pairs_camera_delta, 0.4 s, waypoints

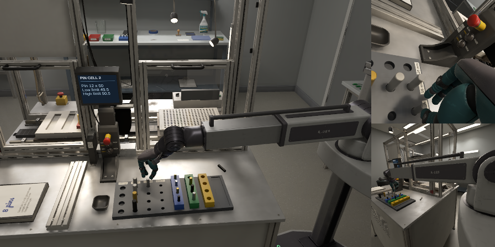R -146 201 1169, -2 87 49, -84 -28 46, 15, tips 15 33 122, 24 63 123, 6 63 123, -9 32 78, -18 32 70. Base. Camera 1718, 2 -87 -49

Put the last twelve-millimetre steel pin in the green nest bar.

position x=+0 y=+11 z=+6 rotation rx=-0.3 ry=+0.0 rz=+0.0 grip=-3 thumb thumb_x=+0 thumb_y=+2 thumb_z=+0 index index_x=+0 index_y=-3 index_z=+0 middle middle_x=+0 middle_y=-2 middle_z=+0 ring ring_x=+0 ring_y=+0 ring_z=-1 little little_x=+0 little_y=+1 little_z=+0 | base forward=+0 left=+0 turn_left=+0.0
